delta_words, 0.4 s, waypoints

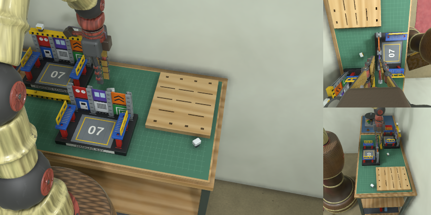R -191 881 877, 1 100 0, -20 0 -98, 15. Base. Camera 1094, 0 76 65, 100 -1 0

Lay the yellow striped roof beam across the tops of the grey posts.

R left 141 down 18 away 55 tipaway 0 open 16
